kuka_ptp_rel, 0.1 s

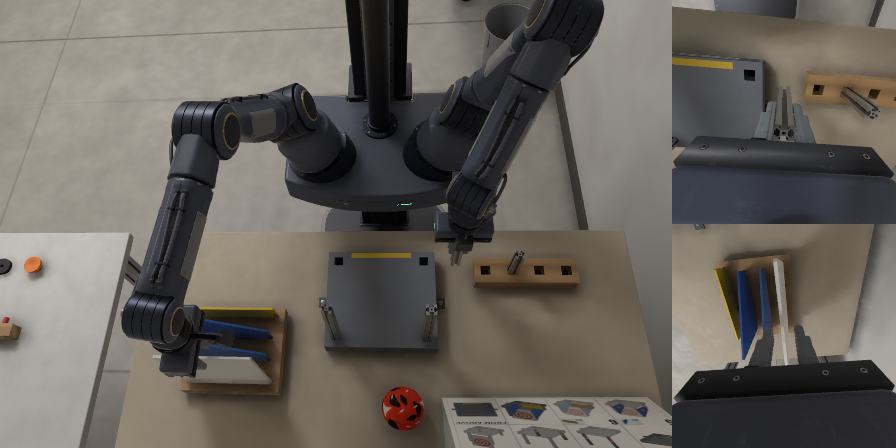R joints -5 42 -18 53 -8 84 82, 594 -316 1108, 0 0 -100, 100 0 0, 27. L joints -14 15 -1 129 -29 44 35, 326 171 990, 0 0 -100, 0 100 0, 20. Torso joints 574. Base. Camera 821 32 2072, -45 -10 -89, -4 99 -9

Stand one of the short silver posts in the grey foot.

L: PTP_REL {A1 -3.12, A2 2.06, A3 1.17, A4 -0.87, A5 0.29, A6 0.18, A7 4.20}
L: GRIP(8.8)
